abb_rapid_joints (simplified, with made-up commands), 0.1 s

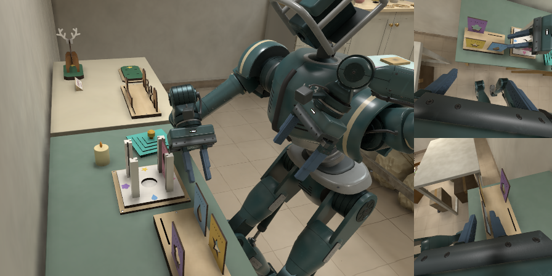R joints 50 14 -41 111 -112 85 -11, 428 64 157, 12 74 -66, 99 -16 0, 30. L joints 5 115 36 142 -57 71 46, 296 211 270, 39 -20 -90, -29 -95 9, 110. Torso joints 292. Base. Camera 774 667 671, -44 -74 -50, -87 48 6
T_ROB_R: MoveAbsJ [50.0,14.3,-40.7,110.8,-112.5,84.6,-11.3], v10, fine, tool0;
T_ROB_R: g_MoveTo 30.0;
T_ROB_L: MoveAbsJ [4.6,115.2,36.4,141.5,-57.2,70.8,46.5], v10, fine, tool0;
T_ROB_L: g_MoveTo 110.0;
Set_torso [292.2];
Set_base [0.0,0.0,0.0];

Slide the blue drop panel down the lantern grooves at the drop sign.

T_ROB_R: MoveAbsJ [50.0,14.0,-41.1,110.5,-112.9,84.2,-11.3], v40, fine, tool0;
Set_base [-0.1,-0.2,0.0];
